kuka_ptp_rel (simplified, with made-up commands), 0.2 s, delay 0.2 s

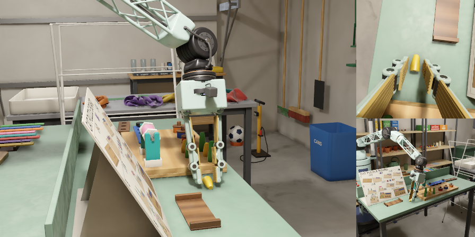R joints -12 71 53 -20 62 -67, 1050 109 34, 0 -31 -95, -100 0 0, 36. Torso joints 229. Base. Camera 793 -897 396, 18 96 -20, 98 -18 -2

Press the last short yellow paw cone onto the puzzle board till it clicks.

PTP_REL {A1 3.81, A2 -0.63, A3 1.57, A4 13.06, A5 -1.53, A6 -11.40}
